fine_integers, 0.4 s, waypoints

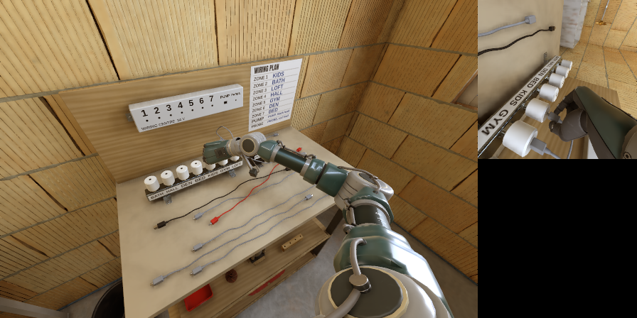R 659 -258 136, 85 -9 -51, 6 100 -7, 5, tips 15 34 124, 16 63 125, 7 45 63, -10 43 57, -22 42 51. Base. Head -33 41. Camera 124 -51 599, 64 -41 -65, -54 -84 0
65916,-25786,13605,160,21135,-1128,508,1533,3372,12426,1551,6252,12539,686,4506,6284,-987,4306,5654,-2172,4199,5139,0,0,0,-5739,7101

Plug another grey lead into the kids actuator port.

66187,-25857,15428,156,21139,-1140,938,1513,2895,12429,1548,6409,12539,686,4406,6783,-987,4306,5954,-2172,3999,5539,1,-1,4,-5719,7097
